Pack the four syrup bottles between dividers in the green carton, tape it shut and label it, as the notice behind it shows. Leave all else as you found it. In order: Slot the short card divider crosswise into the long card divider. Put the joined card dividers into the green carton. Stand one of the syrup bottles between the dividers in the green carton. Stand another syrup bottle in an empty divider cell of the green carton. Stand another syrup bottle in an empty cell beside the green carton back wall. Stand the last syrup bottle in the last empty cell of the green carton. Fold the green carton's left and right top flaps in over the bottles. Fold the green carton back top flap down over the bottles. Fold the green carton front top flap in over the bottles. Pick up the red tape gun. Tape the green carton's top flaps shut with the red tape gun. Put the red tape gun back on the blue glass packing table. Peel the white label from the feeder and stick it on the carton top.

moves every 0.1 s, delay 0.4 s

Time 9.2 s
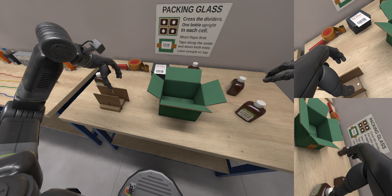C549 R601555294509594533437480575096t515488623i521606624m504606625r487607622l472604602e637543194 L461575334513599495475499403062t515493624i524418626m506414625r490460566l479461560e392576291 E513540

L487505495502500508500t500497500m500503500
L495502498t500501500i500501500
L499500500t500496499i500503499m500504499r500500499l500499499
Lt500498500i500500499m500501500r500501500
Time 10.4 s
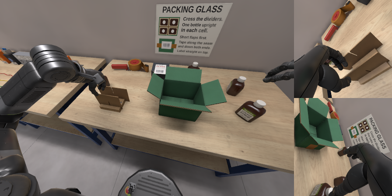C549 R601555294509594533437480575096t515488623i521606624m504606625r487607622l472604602e637543195 L443585330480598504478500403023t515473624i524435625m506435625r490460566l478461560e381570279 E513540

Lt500501500i500502499m501500500r500500501l500501500
L500501499t499504501i500498500m500498501r500500501l500500501
Lm500497502
Li500498501
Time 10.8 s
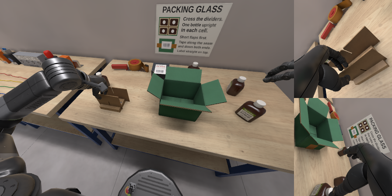C549 R601555294509594533437480575096t515488623i521606624m504606625r487607622l472604602e637543195 L443592330480598504478500403016t515468623i524437625m506437625r490460566l479461559e379571275 E513540

Lt500500501i500501500m500502500
Lt500496501i500504501m500505500
Li500505500m500505500
Lt500494500i500505500m500505500
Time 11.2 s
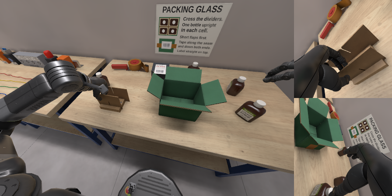C549 R601555294509594533437480575096t515488623i521606624m504606625r487607622l472604602e637543195 L443593330480598505478500403018t515470624i524436625m506436625r490460566l479461560e379571274 E513540

Lt500494500i500506500m500505500
Lt500494500i500505500m500505500
Lt500495500i500506500m500505500
Lt500497499i500503499m500501499
Lt501493497i499504498m500503498r500500499l500500499
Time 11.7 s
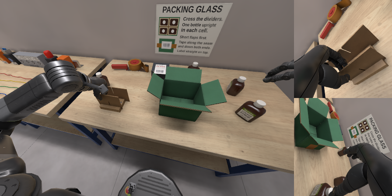C549 R601555294509594533437480575096t515488623i521606624m504606625r487607622l472604602e637543195 L443593330480598505478500403009t515466625i524441626m506441625r490460566l479461560e379571274 E513540

Lt501487495i499505497m500505497r500500497l500500497
L500498500t502485494i498507497m500507497
L500488500500501500500r500500497
L500476500500503500500m499506497r500500497l501499498
